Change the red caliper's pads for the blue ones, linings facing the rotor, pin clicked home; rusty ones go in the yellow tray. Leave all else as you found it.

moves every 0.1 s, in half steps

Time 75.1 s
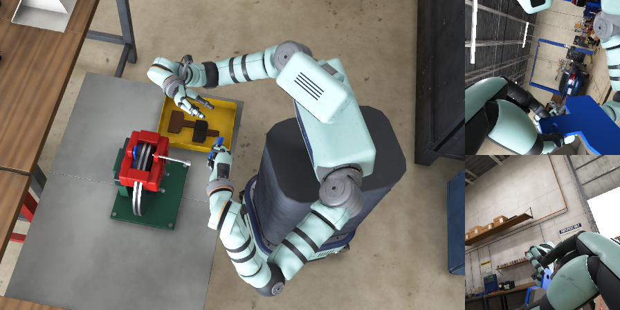C564 R504801426585516450467442425040t513503605i512574606m505537563e508862500 L507801393462567564475559423012t514477604i514445605m505462553e549843323

R495514483525510542500t500512500i500489500 L423516509480490502500
R497514482526512544500t500512500i500489500 L422512519482492501500
R497514482526514544500t500503500i500497500 L422510526484494503500
R498514480525512542500t501511498i502489498m500500498 L424508531484494503500
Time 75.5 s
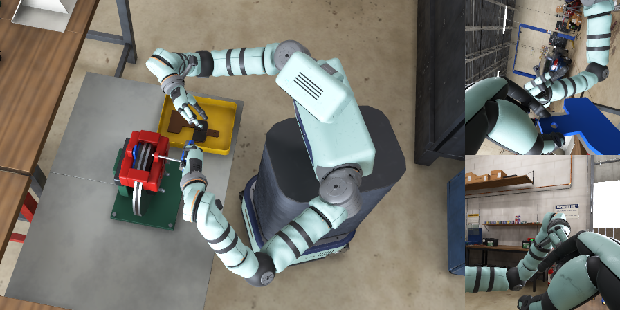C564 R502806421570552450479448417023t512515605i512564606m505537563e503850503 L489806396458575551479547414012t515477604i514445605m505462553e542836329

R498516480525512542500t501500500i500497500m500500499 L425506535486494502500
R498516480526512544500t500501500i500497500 L427506535486496502500
R500516479526512544500t501509498i501490498m500500499 L429506534486496502500
R501516477524512545500t500501500i500501500m500500501 L440504531488496502500
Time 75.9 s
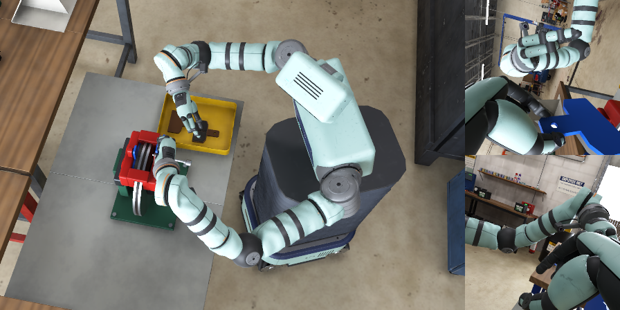C564 R500812417543580458487460409016t513519604i513557605m505537561e500839503 L471809402457580541481537409012t515477604i514445605m505462553e533828341

R499516477523512543500 L457502523492496500500
R501518477525512542500e492464481 L476498516496498501500
R501518475526512544500t499497501
R501518475526512544500
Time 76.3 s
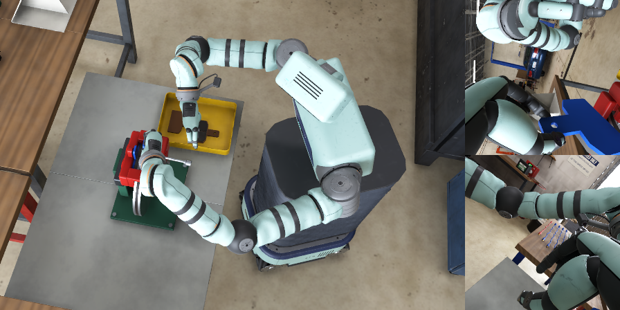C564 R498817412511596473490474404017t513519604i513560605m505537562e498830500 L464810405457582537482533407011t516477604i514445605m505462553e530824346

R501518477523512543500
R501520477523512543500
R499522475526512544500
R499520477525512542500
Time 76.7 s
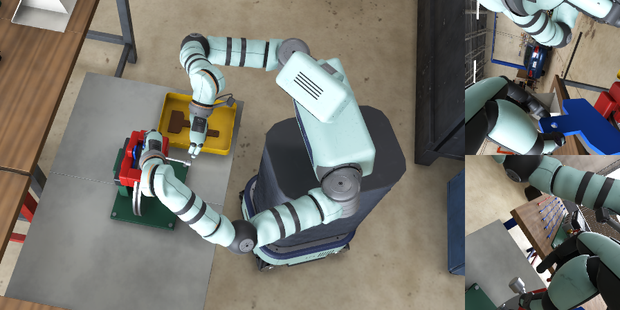C564 R496823407476597492487489401019t512518605i513560605m505537562e498821494 L464810405456582537482533407012t516477604i514445605m505462553e530825346

R502518479522510539500e500478458 Lt501480493
R502516480518508532500
R502512487513506523500
R502506493508504514500
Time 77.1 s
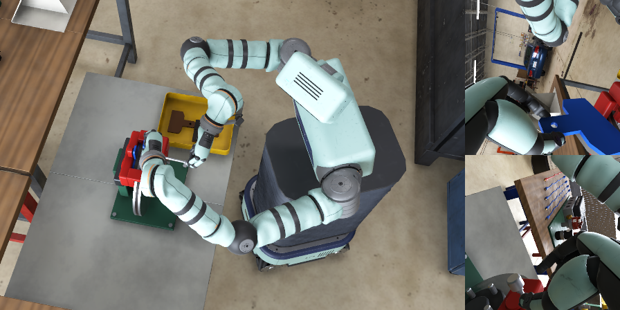C564 R495826403455589507482499402019t512518605i513560605m505537562e498816486 L465810405456582537482533407011t515477604i514445605m505462553e530825346

R502500499
R502496501501500502500
hold
Lt500480494
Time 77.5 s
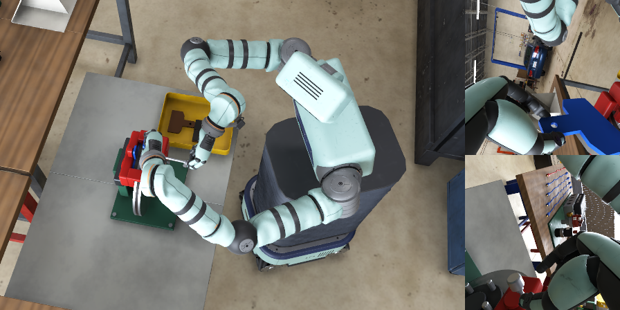C564 R495827403451586510481501402019t512518605i513560605m505537562e498815485 L465810405456582537482533407011t516477604i514445605m505462553e530825346

hold
hold
L502494501
hold
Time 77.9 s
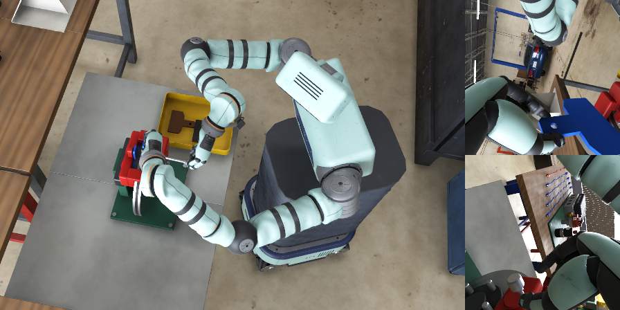C564 R495827403451586510481500402019t512518605i513560605m505537562e498815485 L464810405456582537482533407012t514478605i514445605m505462553e530824346

hold
hold
R498510501
R496520501
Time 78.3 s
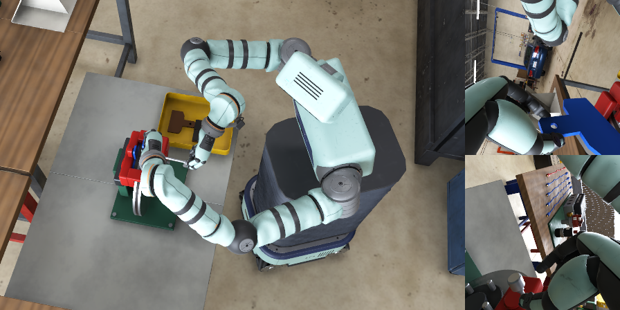C564 R495827403451586510481500402019t512518605i513560605m505537562e498816486 L464810405456582537482533407012t514478605i514445605m505462553e530824347

R498522501
R501520502498500501500t500505500i499498500
R502514501t500507500i499496500
R502506501i500495500
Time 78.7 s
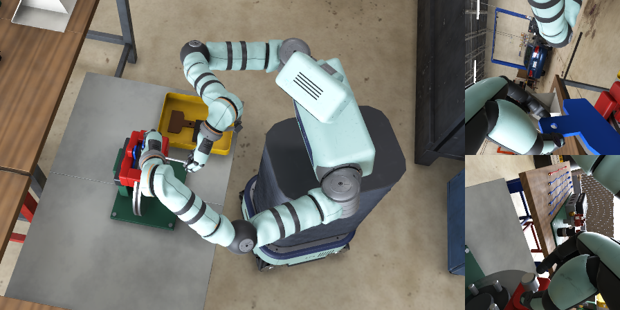C564 R494833403451586509481500402014t513521605i512559605m505537562e498820486 L464810405456582537482533407012t514478605i514445605m505462553e530824347

R502502501t500506500i500495500
R502498501t500505500i500495500
Rt500505500i500495500
Rt500501500i500495500
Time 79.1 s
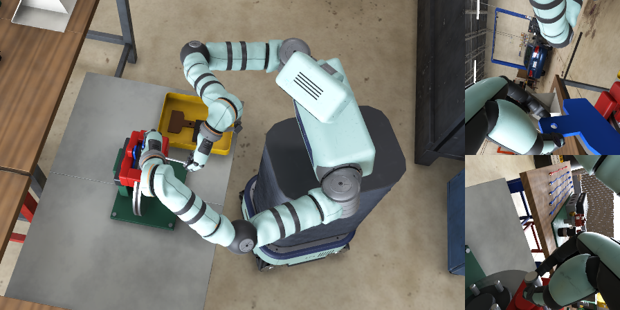C564 R494834403451586509481500402007t513526605i513554606m505537562e498820487 L464810405456582537482533407012t514478605i514445605m505462553e530824347

Rt501505499i501496499
Rt501511496i502490496m500500498
Rt502518493i503485494m500500497
hold
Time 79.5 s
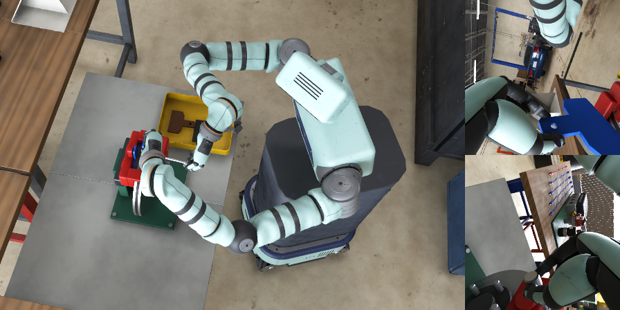C564 R494834403451586509481500402005t513528604i513553605m505537561e498820487 L464810405456582537482533407012t514478605i514445605m505462553e530824347

Ri502485495m500500497
hold
Rm500500497
R504492501t501515495i502484494
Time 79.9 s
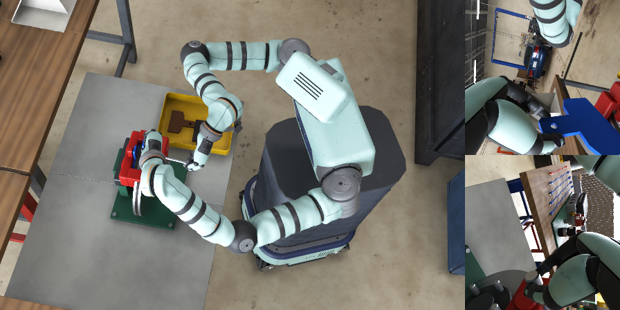C564 R494833403451586509481500402004t513528604i513553605m505537558e498820487 L464810405456582537482533407012t514478605i514445605m505462553e530824347

R505490503
R507490502m500500498
R511492501
hold
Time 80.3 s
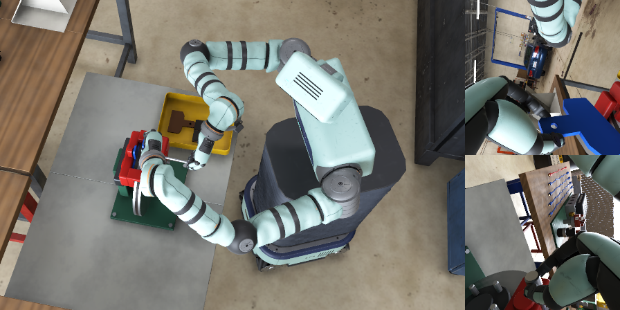C564 R495832403451586509481500402004t513528604i513553605m505537555e498819486 L464810405456582537482533407012t514478605i514445605m505462553e530824347

Rm500500498
hold
hold
L502506501498502501500
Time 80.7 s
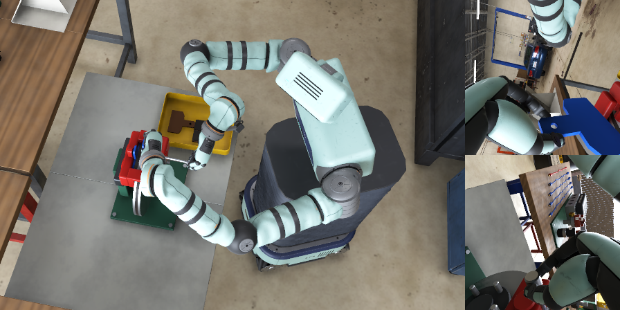C564 R495832403451586509481500402004t513528604i513553605m505537553e498819486 L464810405456582537482533407012t514478605i514445605m505462553e530824347

L502516499498506501500
L499520498498506501500
L500516500
R504496501 L502512501
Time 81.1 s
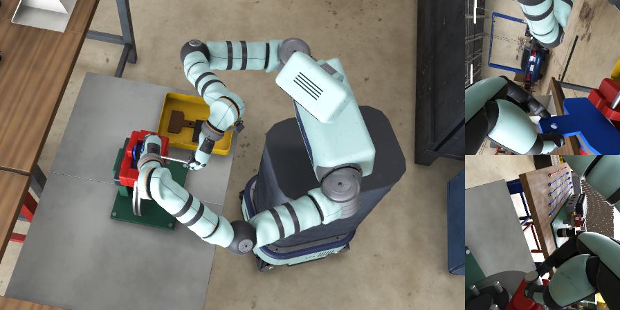C564 R495832403451586509481500402004t513528604i513553605m505537553e498819486 L464814405457582538479531407012t514478605i514445605m505462553e530827347

L506510500
L512504498499502498500
L516498497498502494500
L514496498494500494500
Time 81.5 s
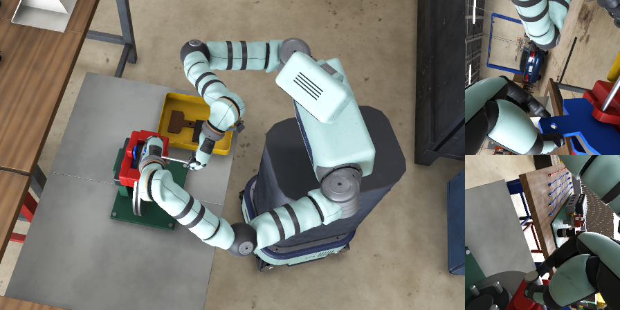C564 R495832403451586509481500402004t513528604i513553605m505537553e498819486 L465817404459583537479531407012t514478605i514445605m505462553e531828346

L511496501488500495500
L508496506482500495500
L506498513478502496500
L505502515480502496500
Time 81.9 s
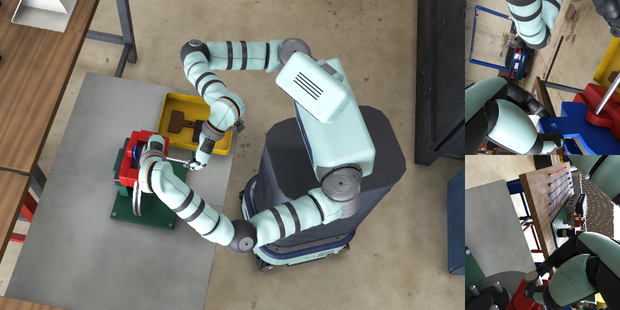C564 R495832403451586509481500402004t513528604i513553605m505537553e498819486 L467817405462588529479522405012t514477605i514445605m505462553e530823347

L503504511484500494500
L505504509490500495500
L504504507495500497500
L504500505498500499500
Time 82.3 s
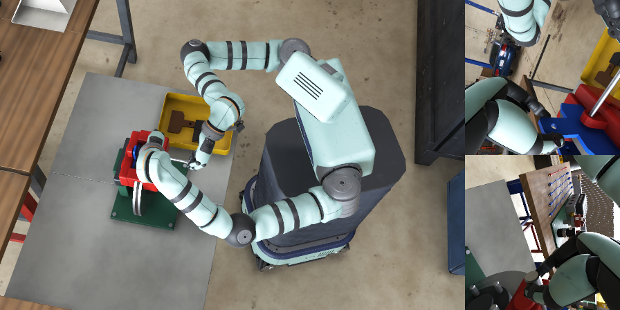C564 R495832403451586509481500402004t513528604i513553605m505537553e498819486 L467819407466592519479513403012t514477605i514445605m505462553e529820350

hold
L504496501
hold
L504496501
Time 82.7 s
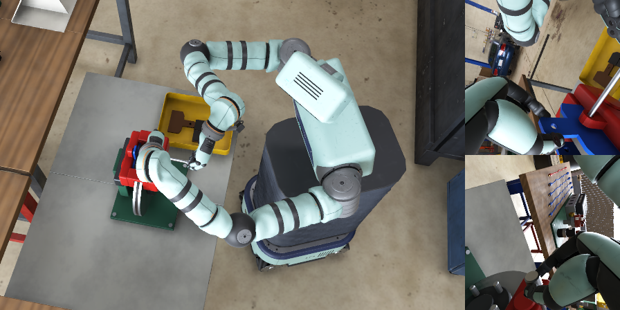C564 R495832403451586509481500402004t513528604i513553605m505537553e498819486 L467820407466592519479512403012t514477605i514445605m505462553e529820350

L505502503496502501500t500480493
L506508506492502502500
L505510509490502503500
L504512507490502501500
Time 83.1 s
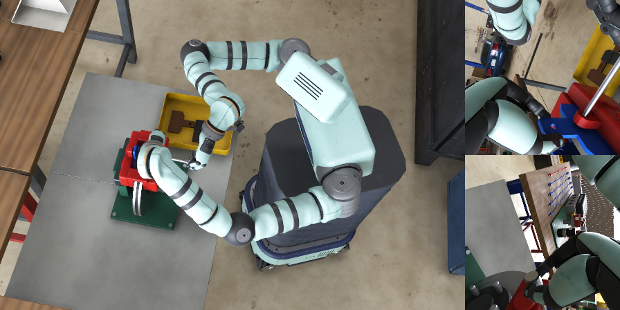C564 R495832403451586509481500402004t513528604i513553605m505537553e498819486 L467823408465593514478506403011t513477604i514445605m505462553e528821351

L506514505492500500500
L505516503496500501500
L502516501
L502516501
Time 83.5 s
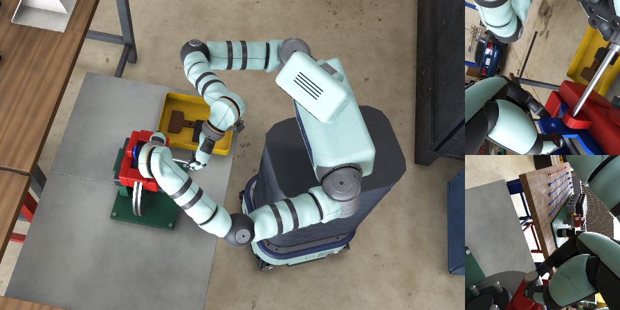C564 R495832403451586509481500402004t513528604i513553605m505537553e498819486 L467827408465593511478504403011t513477604i514445605m505462553e528823351

L504516501
L504516501t501485495i502515495
L504510501t500495499i500505499
L502504501t500501500i500499500
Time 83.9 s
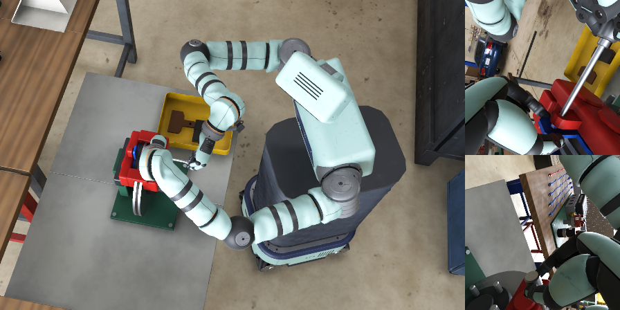C564 R495832403451586509481500402004t513528604i513553605m505537553e498819486 L467831408465593511478504403013t514478604i514444605m505462553e529826350

Lt500501500i500499500
Lt500501500i500498500
Lt500502500i500498500
Lt499506500i500494500m500500501
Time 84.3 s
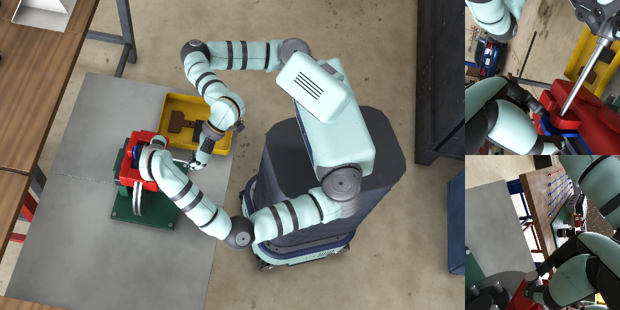C564 R495832403451586509481500402004t513528604i513553605m505537553e498819486 L467831409465593512478504403016t514480605i514442605m505462553e529826350

Lt499508500i499493500m500501504
Lt499506500m500502506
Lm500501506
Lm500500505
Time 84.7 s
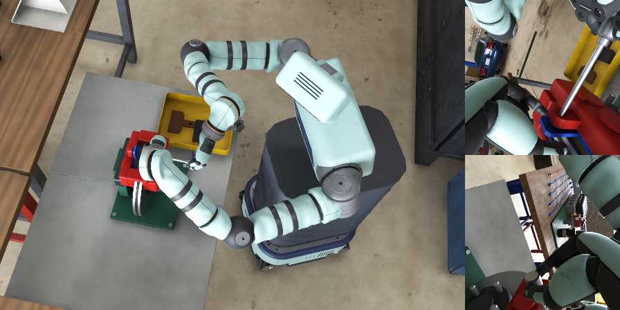C564 R495832403451586509481500402004t513528604i513553605m505537553e498819486 L467831409465593512478504403025t513487605i513435605m505464559e529826350

hold
L502498501m500500502
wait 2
L504498499
hold
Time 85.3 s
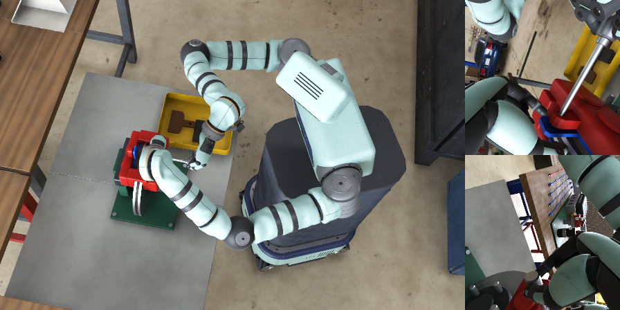C564 R495832403451586509481500402004t513528604i513553605m505537553e498819486 L467831408465593511478504403025t513487605i513435605m505464562e529826350

R497496503 L502488501
R485496505 L502470501
R477496507 L503456497
R477496507 L503448491
